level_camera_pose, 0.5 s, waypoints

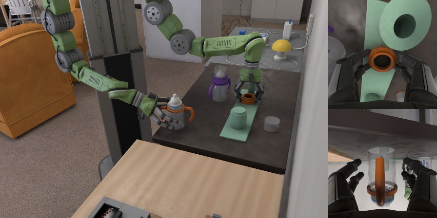R 2 648 973, 88 45 -15, 17 0 99, 96, tips 18 -55 147, 18 56 146, -18 56 146, -18 -56 146. L 336 668 1121, 0 100 0, 97 0 -25, 50, tips 19 33 146, 18 -33 146, -18 -33 146, -18 33 146. Base. Camera 1516, -4 53 85, 100 7 0
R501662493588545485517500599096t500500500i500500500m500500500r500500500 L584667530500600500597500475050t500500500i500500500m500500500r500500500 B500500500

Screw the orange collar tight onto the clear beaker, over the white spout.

R501662493588545485517500599078t500506500i500489500m500489500r500511500 L590655511500600500596500528035t500486497i500521495m500520495r500480495
